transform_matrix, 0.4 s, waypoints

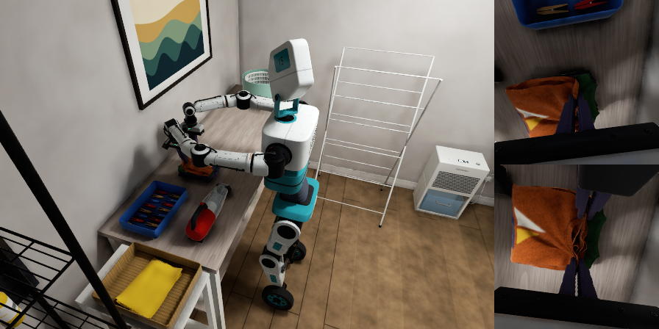R 600 -51 107, -3 3 -100, 100 1 -3, 5. L 601 59 107, -3 -21 -98, 100 1 -3, 6. Base. Camera -179 1152 1111, 28 -73 -62, -94 -35 0
right matrix: -0.010 0.999 -0.032 0.600 0.999 0.011 0.030 -0.051 0.030 -0.032 -0.999 0.107; gripper: 0.005
left matrix: -0.016 1.000 -0.027 0.601 0.978 0.010 -0.210 0.059 -0.210 -0.030 -0.977 0.107; gripper: 0.006
base: 0.000 0.000 0.000

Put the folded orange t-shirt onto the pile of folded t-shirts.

right matrix: -0.006 1.000 -0.019 0.602 1.000 0.006 0.028 -0.051 0.028 -0.019 -0.999 0.103; gripper: 0.000
left matrix: -0.014 1.000 -0.019 0.603 0.978 0.010 -0.207 0.060 -0.207 -0.022 -0.978 0.103; gripper: 0.005
